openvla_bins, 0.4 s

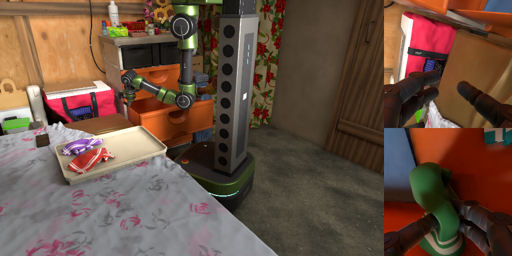R -100 -77 2079, -28 95 9, 80 18 57, 4, tips 0 -13 142, 12 9 146, -12 8 146. L -440 -180 1687, -52 19 83, 44 90 7, 21, tips 0 20 145, 12 -18 147, -12 -18 147. Base. Camera 1192, 0 -91 -41

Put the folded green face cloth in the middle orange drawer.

149 130 144 142 133 106 0 128 128 128 128 128 128 128 128 128 128 128 128 128 128 128 41 128 128 128 128 128 128 128 128 128 128 128 128
